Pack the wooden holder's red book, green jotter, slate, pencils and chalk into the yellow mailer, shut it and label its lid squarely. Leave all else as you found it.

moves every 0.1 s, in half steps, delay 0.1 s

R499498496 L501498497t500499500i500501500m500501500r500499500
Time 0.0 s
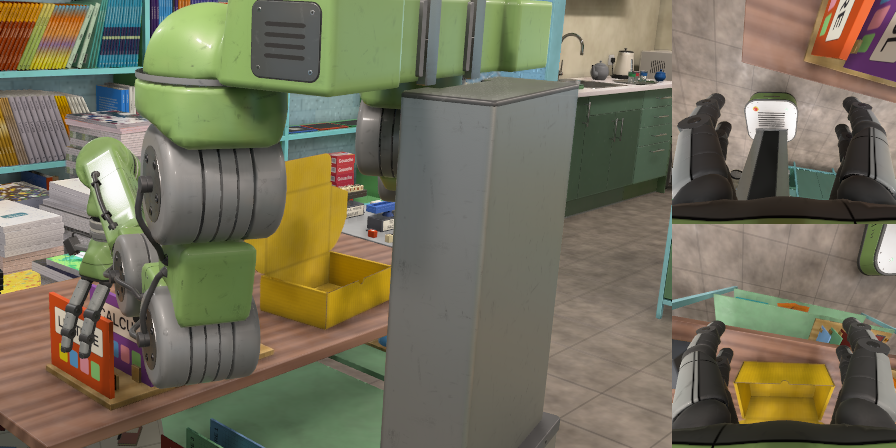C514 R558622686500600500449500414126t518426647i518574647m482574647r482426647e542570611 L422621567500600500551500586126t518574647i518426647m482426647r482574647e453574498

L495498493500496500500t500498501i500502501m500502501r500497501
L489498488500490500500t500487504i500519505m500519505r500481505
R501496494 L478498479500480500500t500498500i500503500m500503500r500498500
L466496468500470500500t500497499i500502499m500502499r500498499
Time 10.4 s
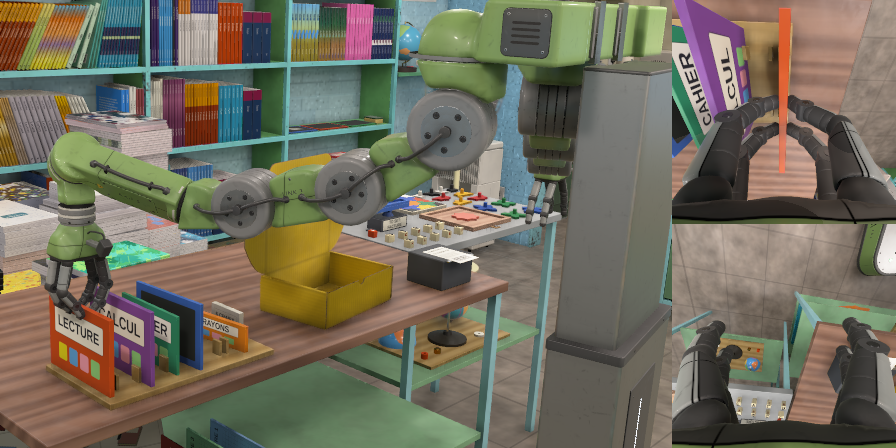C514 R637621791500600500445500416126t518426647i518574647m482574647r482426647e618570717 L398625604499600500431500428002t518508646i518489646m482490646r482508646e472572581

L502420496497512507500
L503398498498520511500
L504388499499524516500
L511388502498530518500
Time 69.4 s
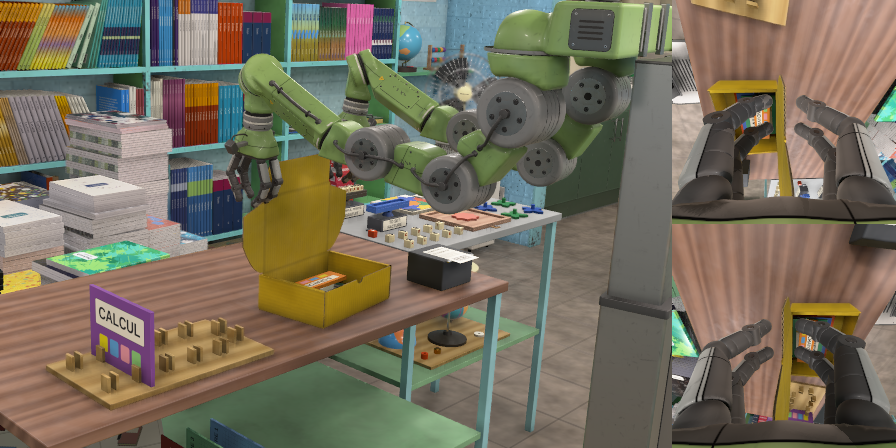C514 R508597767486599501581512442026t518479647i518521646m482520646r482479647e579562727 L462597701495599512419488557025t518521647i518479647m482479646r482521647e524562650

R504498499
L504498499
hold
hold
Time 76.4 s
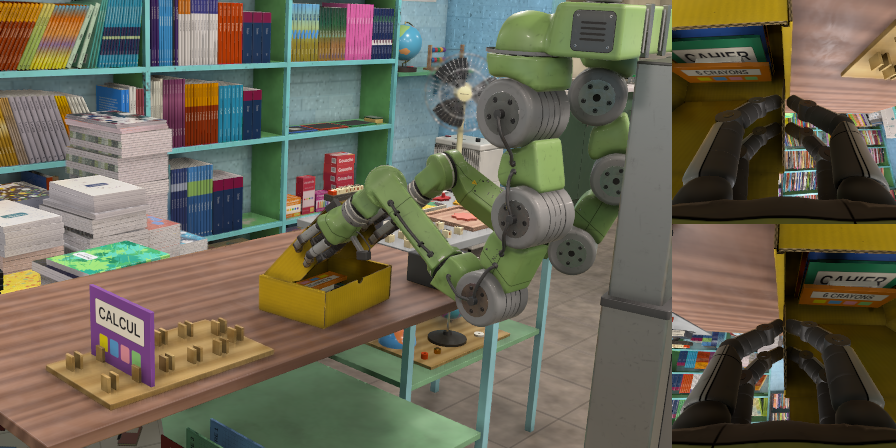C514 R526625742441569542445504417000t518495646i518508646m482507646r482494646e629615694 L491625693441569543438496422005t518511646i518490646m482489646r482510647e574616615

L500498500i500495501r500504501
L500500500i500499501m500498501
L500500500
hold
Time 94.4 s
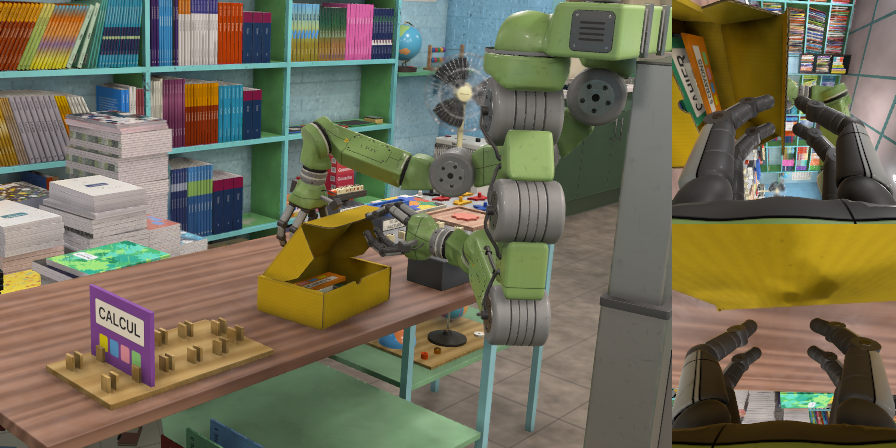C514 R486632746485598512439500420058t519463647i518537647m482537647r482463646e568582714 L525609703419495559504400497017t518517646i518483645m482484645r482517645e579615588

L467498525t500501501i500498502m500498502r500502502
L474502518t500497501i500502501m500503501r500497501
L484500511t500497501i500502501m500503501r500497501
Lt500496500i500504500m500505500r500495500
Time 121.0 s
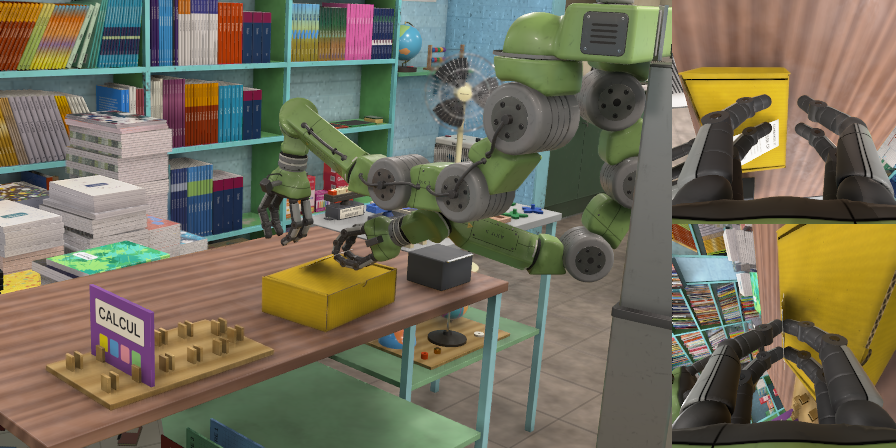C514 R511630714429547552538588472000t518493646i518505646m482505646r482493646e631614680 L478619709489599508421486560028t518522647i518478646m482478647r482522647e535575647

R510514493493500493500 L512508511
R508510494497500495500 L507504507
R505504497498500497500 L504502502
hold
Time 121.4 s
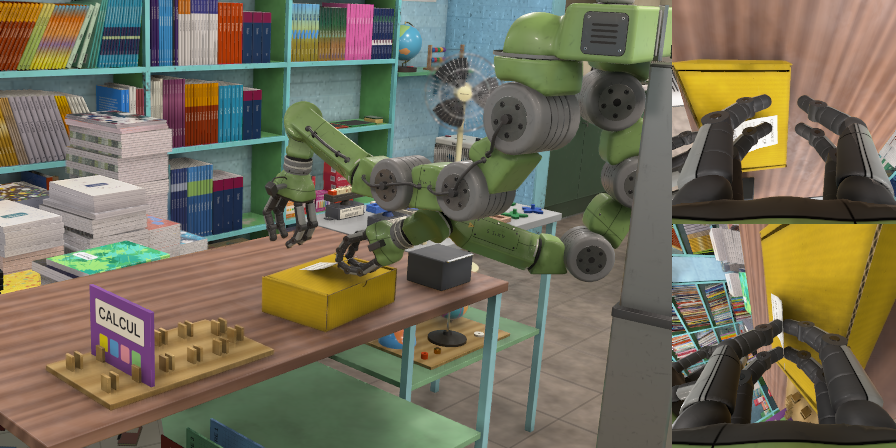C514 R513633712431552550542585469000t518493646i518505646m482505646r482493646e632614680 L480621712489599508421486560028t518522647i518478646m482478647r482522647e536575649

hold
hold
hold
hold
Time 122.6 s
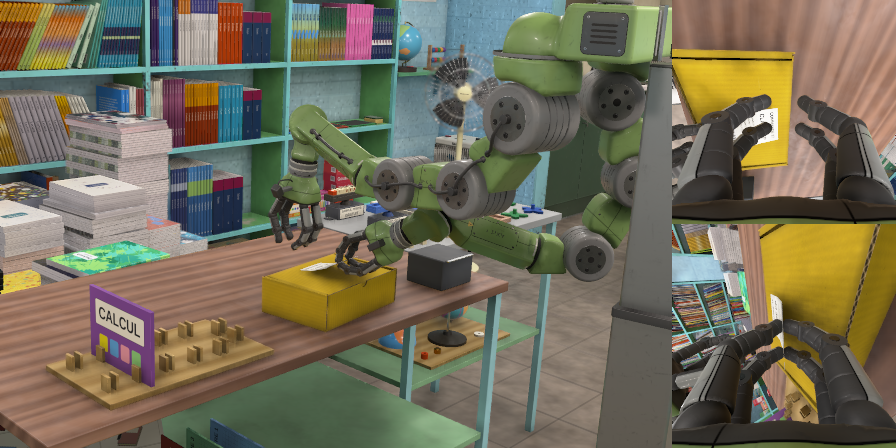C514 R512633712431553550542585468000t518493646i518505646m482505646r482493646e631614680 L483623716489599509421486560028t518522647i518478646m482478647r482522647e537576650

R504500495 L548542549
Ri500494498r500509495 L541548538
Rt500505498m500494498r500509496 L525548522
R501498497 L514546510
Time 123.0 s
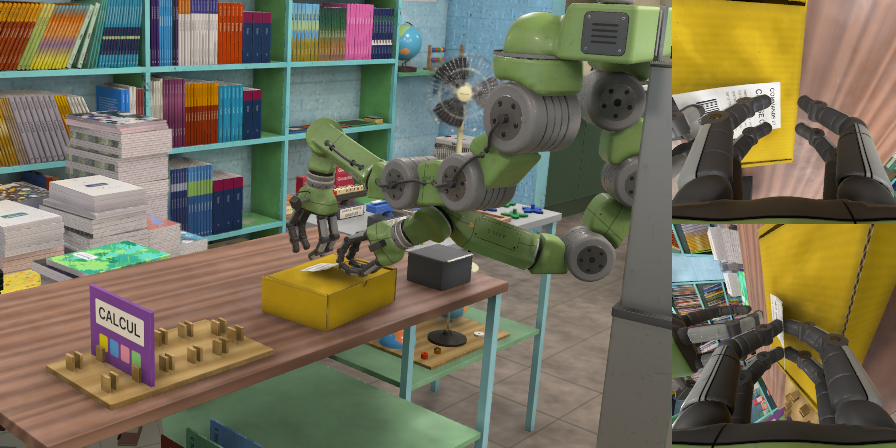C514 R513633712431553550542585468000t518493646i518506646m482506646r482494646e632614680 L492632726489599508421486560028t518522647i518478646m482478647r482522647e541577656

L506536501
Ri500495498r500508496 L503530498
L501520497
L501520494
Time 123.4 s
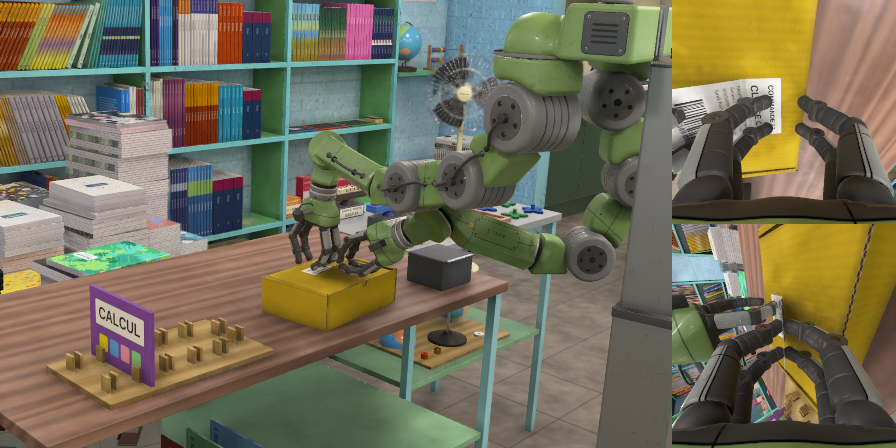C514 R513633711431553550542585468000t518493646i518506646m482506646r482493646e632614680 L493638727489599509421486559027t518522647i518479645m482479645r482522647e542578657

Li500497502m500498502
Rt500504498i500496498m500495498r500506497 L499518496498500501500m500497502
R500498500t500501499i500499499m500498499r500502499 Li500496503
Rt500499500i500501500m500501500r500499500 Lm500496503
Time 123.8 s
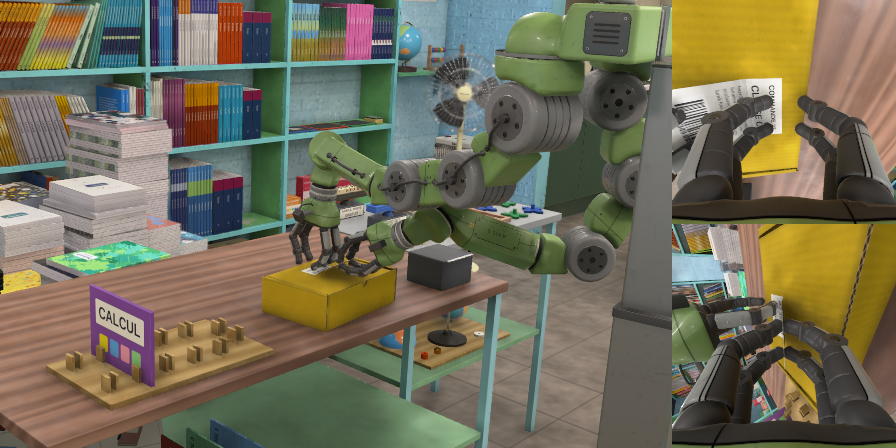C514 R513633711431553550542585468000t518493646i518506646m482506646r482493646e632614680 L493638727489599508421486560026t518522647i518480645m482480645r482522647e542578657

Rt500499500i500501500m500502500r500499500 Li500495503m500496503
R502498499t500498500i500502500m500503500r500498500 Lm500495503
R505500497t500497500i500503500m500503500r500497500 Li500494503
R505500494t500494500i500507500m500507500r500494500 Lm500495503
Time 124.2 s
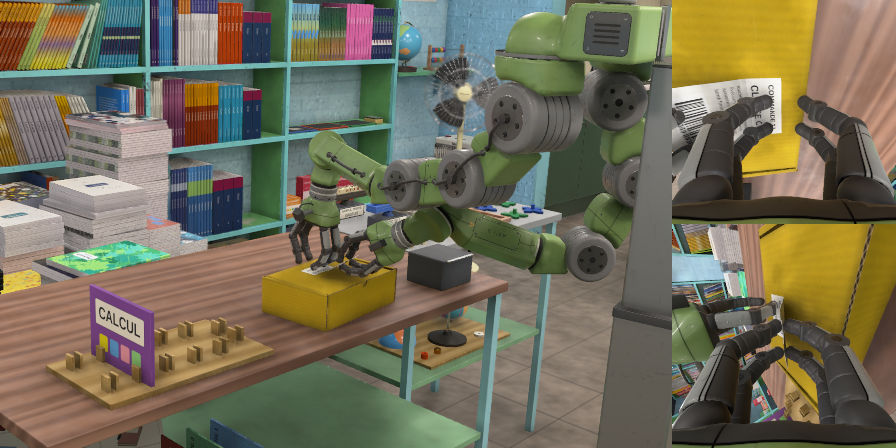C514 R513633711431553550542585468001t518491646i518508646m482509647r482492646e631614680 L493638727489599508421486560027t518522647i518479646m482479646r482522647e541578657

Ri500508500m500508499r500494500 Li500494503m500494503
R502498496t500496500m500507498r500495500
Rm500504498 Li500494502
R502498496500500500500r500498500 Li500494502
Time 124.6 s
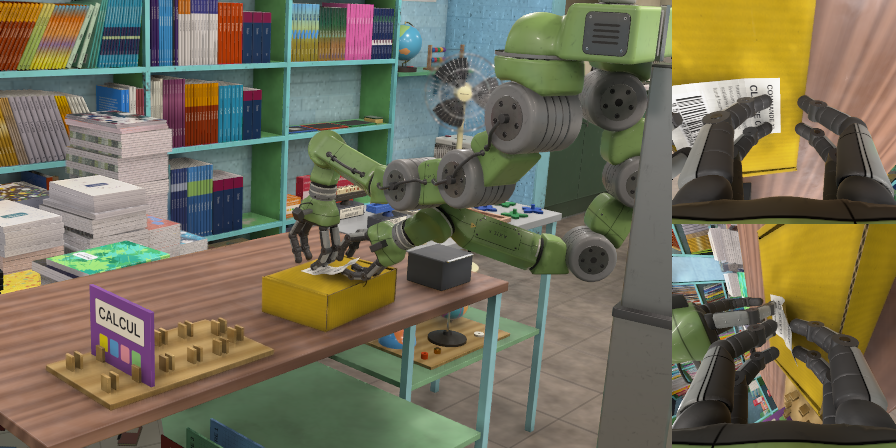C514 R514633711431553550542585468014t518485646i518515646m482519647r482486646e632614680 L493638727489599508421486560028t518522647i518478647m482478647r482522647e541577657

Lm500494502
Rm500498498
R502498496 Li500493502
R507498493m500497498
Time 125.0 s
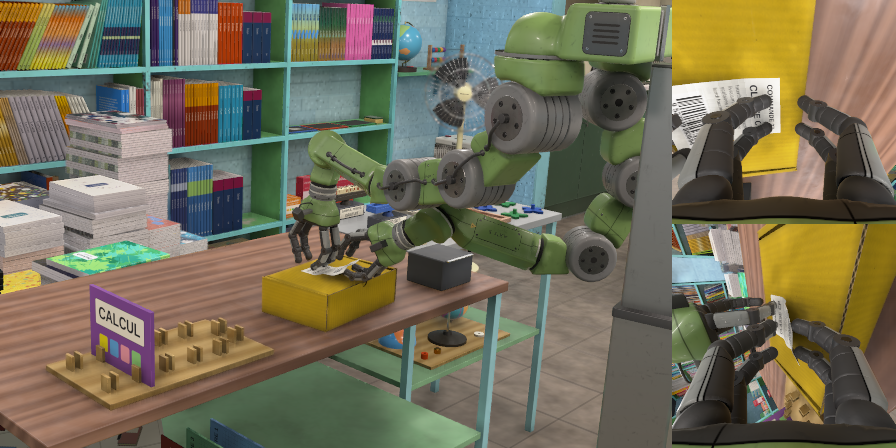C514 R514633711431553550542585468016t518485646i518516646m482519646r482484646e632614680 L493638727489599508421486560028t518522647i518478647m482478647r482522647e541577657

R514496488m500496499
R522496480
R529494475m500495499
R531492474 Li500499502
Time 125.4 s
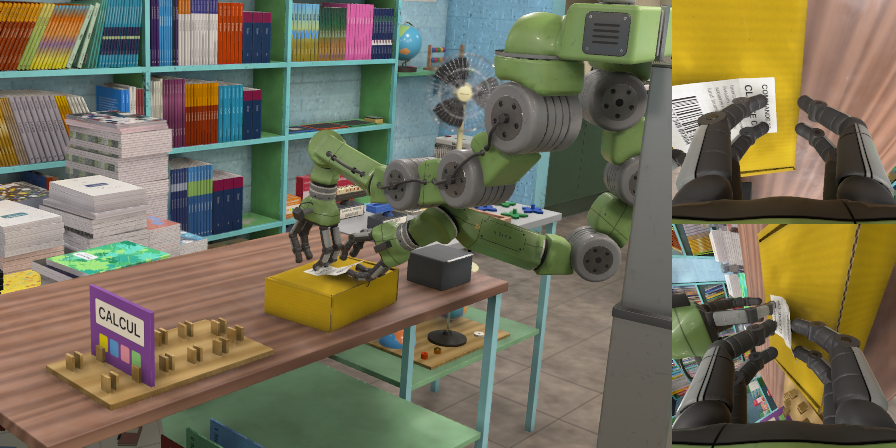C514 R516632709432552551542585468016t518485646i518516646m482519648r482484646e634614680 L493637727489599508421487560034t518522647i518472647m482472647r482522647e541577657

R530492472m500494497 Li500503501m500502501
R520494479 Li500506501m500505501
Li500508500m500507500
Rm500495496 Li500509500m500508500
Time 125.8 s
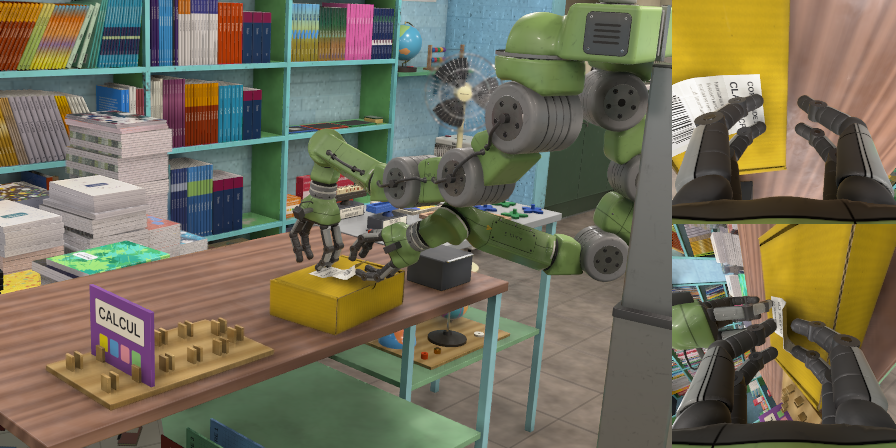C514 R521632706432552551542585468016t518485646i518516646m482516647r482484646e638614680 L494637727490599507421488560036t518522647i518470648m482471648r482522647e541577658

Rm500500499 Li500506500m500505500
Rm500502501
Rm500503502 Lm500497502
R498502501 Li500496502m500494502
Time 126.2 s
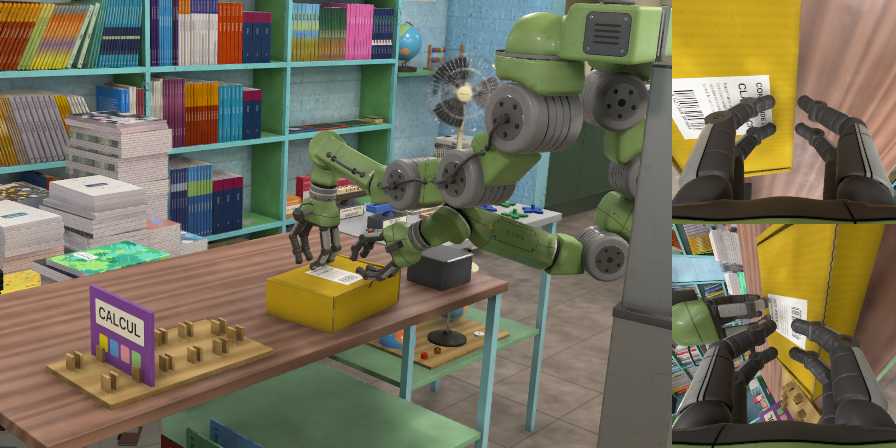C514 R521631705431553550542585468016t518485646i518516646m482514645r482484646e639614680 L493638727489599508421486559024t518522647i518482645m482483645r482522647e541577657

R498504501 Li500495503m500493503
Rm500501500 Li500494503m500492503
Li500493503m500491503
L501520494i500492503m500490503
Li500491503m500489503
R504498502t500496500i500503500m500503500r500496500 L503514493i500491503m500488503
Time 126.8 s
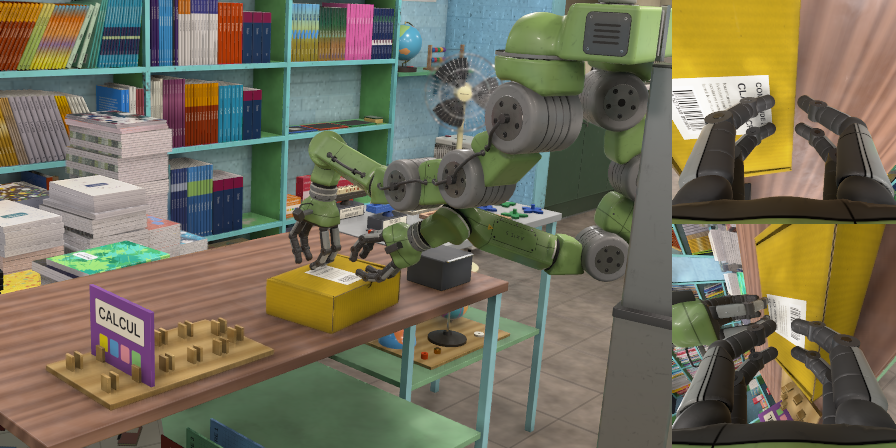C514 R521632705431553550542585468016t518485646i518516646m482516646r482484646e639614680 L493638727488599509421486559025t518522647i518482646m482482646r482522647e542578657

R516494509 L503502493i500491503m500488503
R531488517t500495500i500505500m500505500r500495500 L508488490499500498500t500502500i500488503m500485503r500502500
R549484525t500496500i500505500m500505500r500495500 L519478482497498495500i500489502m500486502
R558480528t500495500i500505500m500505500r500495500 L533474470495496493500r500502500
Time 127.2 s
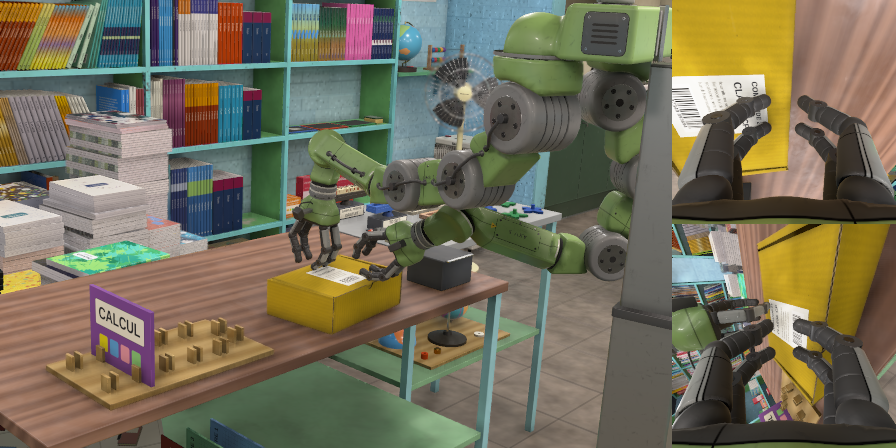C514 R524631708431553550542585468022t518481646i518519646m482519646r482481646e642613680 L493637727489599508421487560031t518523647i518475648m482474648r482522647e542578657

R562478530t500495500i500506500m500506500r500495500 L548478457493498490500i500502499m500504499
R555478527 L559490447492498488500i500506498m500508498
R542484522 L563500447492500491500
R527490515 L554512455493500493500m500505499
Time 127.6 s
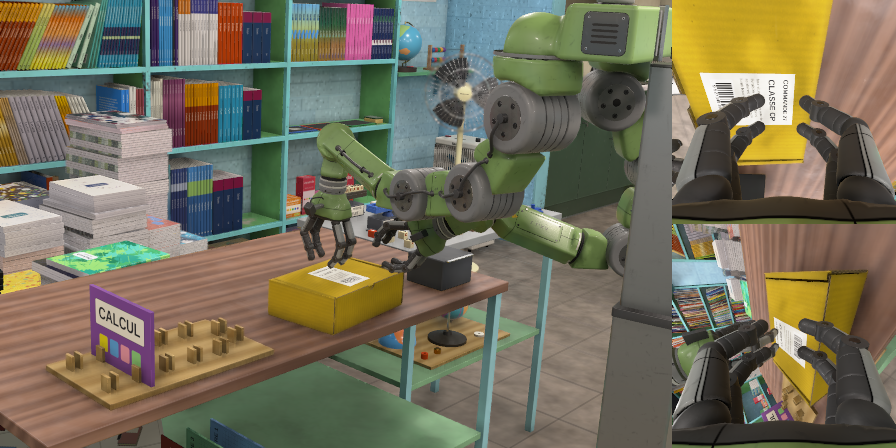C514 R535627714431553549542585468034t518475646i518525646m482525646r482475646e653611679 L502633719495600504419494558036t518524647i518472648m482471648r482524647e546582652

L535524473
R503498501 L515530487
L505534494
L502526496
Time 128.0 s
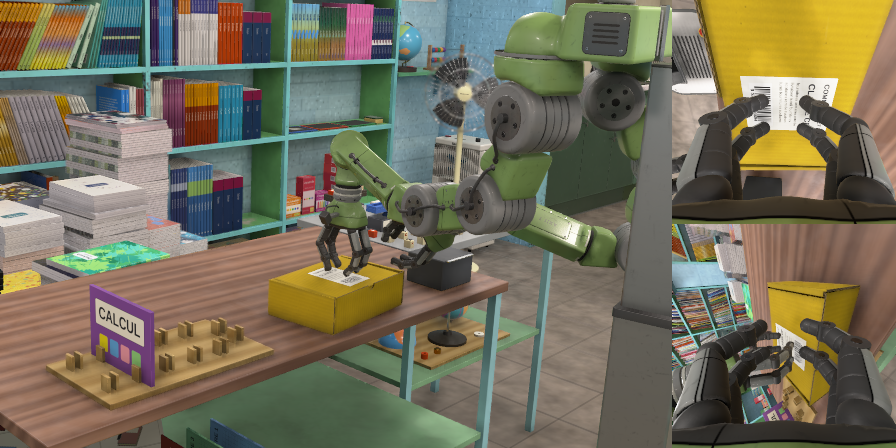C514 R539625716431553550542585468036t518474646i518526646m482526646r482474646e656610677 L510637713498600501419498558033t518524647i518475647m482475647r482524647e550587647

L502518496
L502514496t500503500i500498500m500497500r500503500
L502504496t500503499i500497500r500503500
L500488493t500506500i500494501m500493501r500506501
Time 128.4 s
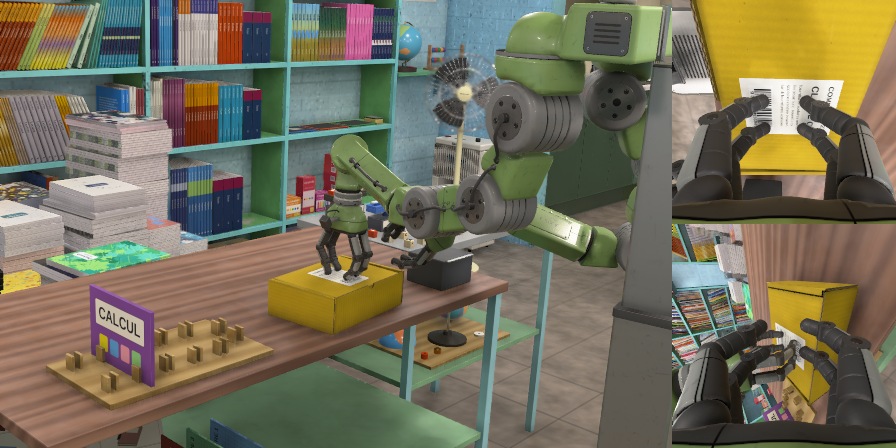C514 R539625716431553550542585468036t518474646i518526646m482526646r482474646e656610677 L510639714498600501419497558033t518525647i518476646m482476646r482525646e550588647

L494462487t500506500i500493501m500493501r500506501
L487440475i500495500m500494500r500506500
L479432452m500498500r500503500
L469438434r500501500
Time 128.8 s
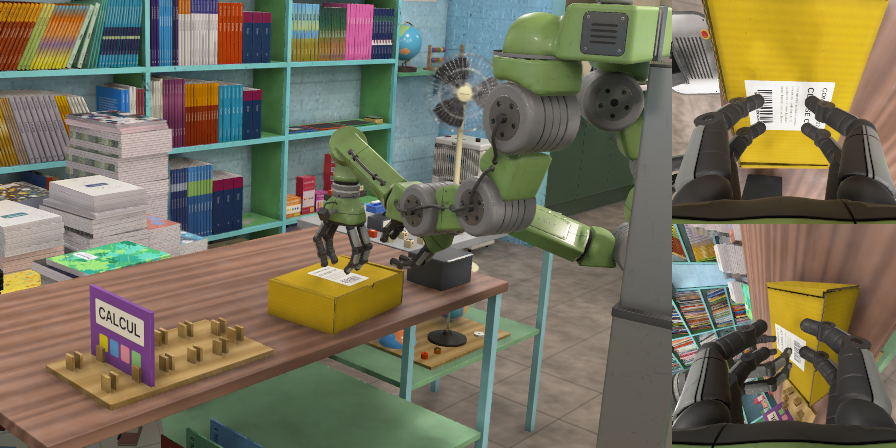C514 R538626716431553550542585468036t518474646i518526646m482526646r482474646e656610677 L509633711498600501419498558045t518531646i518469647m482469647r482531647e550586646

L461448425
L461462430
L467476442
L478486462
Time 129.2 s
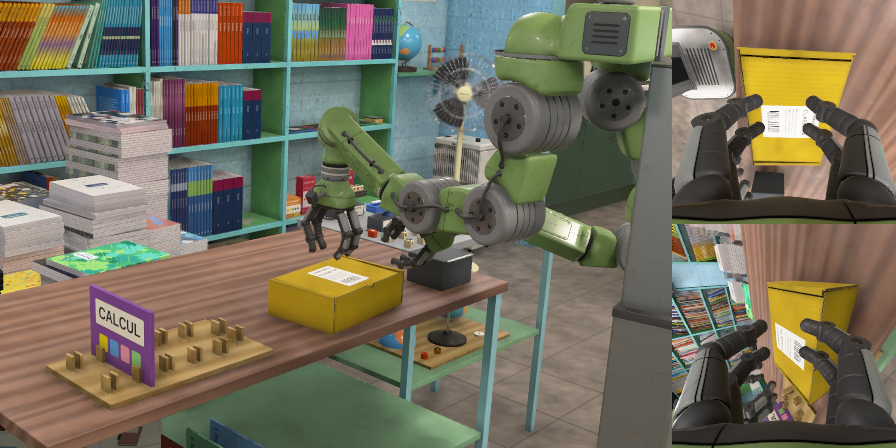C514 R539625716431553550542585468036t518474646i518526646m482526646r482474646e656610677 L502622698498600502419497558047t518532646i518468646m482469647r482532647e548583639

L490494482
hold
hold
hold
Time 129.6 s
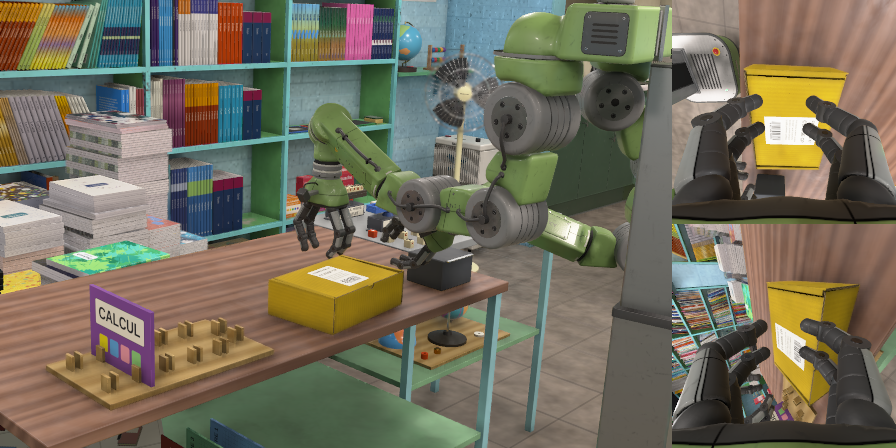C514 R539625716431553550542585468036t518474646i518526646m482526646r482474646e656610677 L499620693498600501419498558047t518532646i518468646m482469647r482532647e547582636

hold
R502498496
hold
R503496498
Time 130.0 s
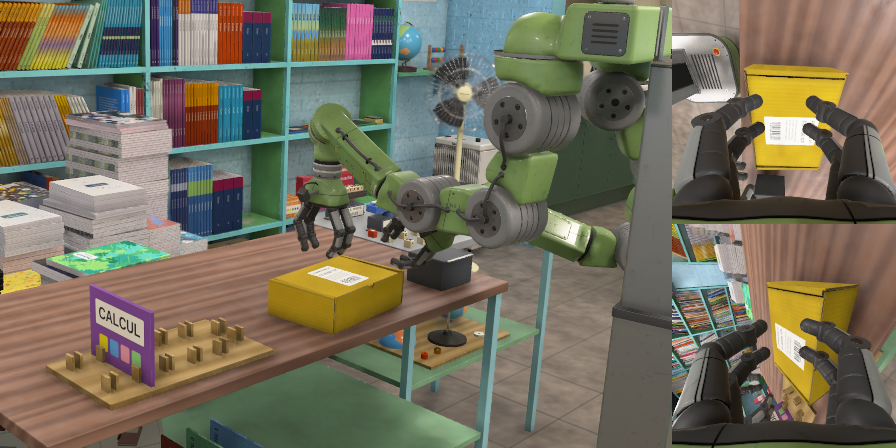C514 R539625716431553550542585468036t518474646i518526646m482526646r482474646e656610677 L499620693498600501419498558047t518532646i518468646m482469647r482532647e547582636

hold
hold
hold
hold
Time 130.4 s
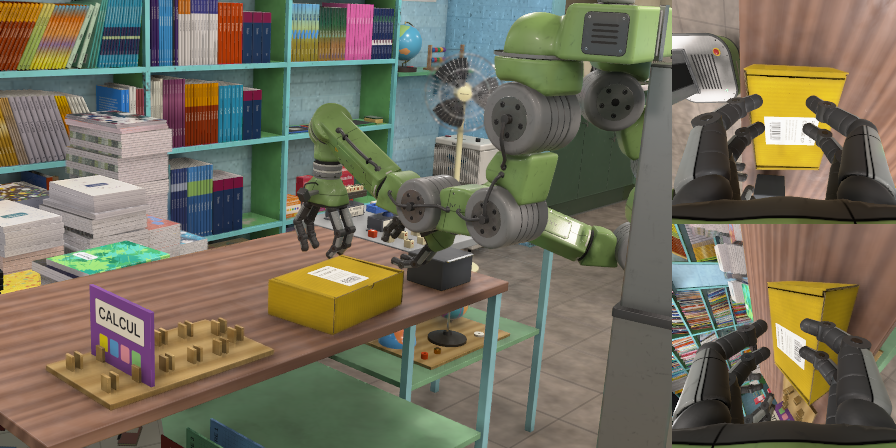C514 R539625716431553550542585468036t518474646i518526646m482526646r482474646e657610677 L499620693498600501419498558047t518532646i518468646m482469647r482532647e547582636

R501500497
hold
hold
hold
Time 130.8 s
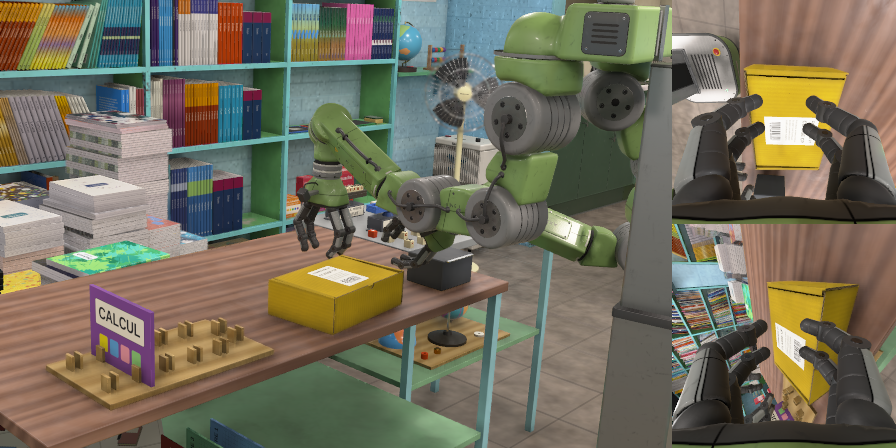C514 R539625716431553550542585468036t518474646i518526646m482526646r482474646e657610678 L499620693498600501419498558047t518532646i518468646m482469647r482532647e547582636

hold
hold
hold
hold
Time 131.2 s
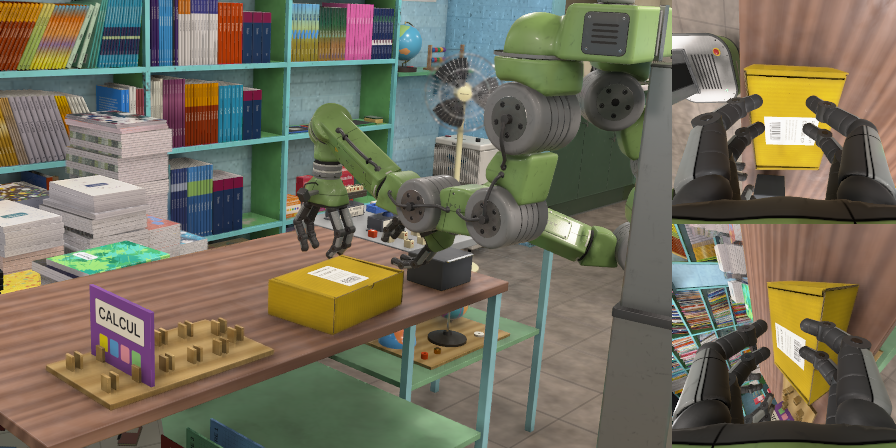C514 R539625716431553550542585468036t518474646i518526646m482526646r482474646e657610678 L499620693498600501419498558047t518532646i518468646m482469647r482532647e547582636

done
